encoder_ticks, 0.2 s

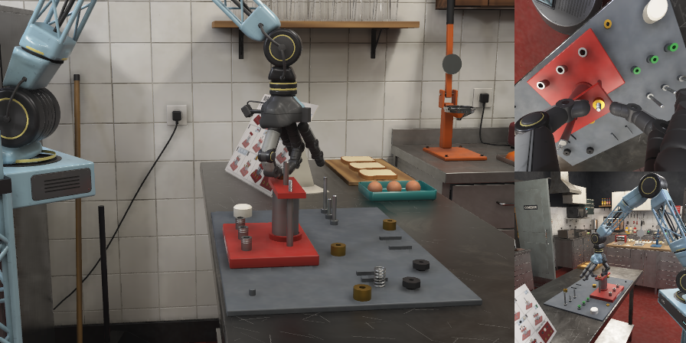R joints 46 23 0 111 0 46 -64, 474 -429 163, 0 0 -100, 95 31 0, 30, tips 0 -28 158, 30 124 157, 0 25 160, -30 124 157. Torso joints 528. Base. Camera -505 -1506 465, 63 75 -20, 77 -64 0
2573,2309,2049,3314,2046,2566,1319,30,0,-28,158,30,124,157,0,25,160,-30,124,157,528,0,0,2048

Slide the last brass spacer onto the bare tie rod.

2573,2305,2049,3312,2046,2571,1319,30,0,-28,159,30,123,157,0,25,160,-30,124,158,528,0,0,2048
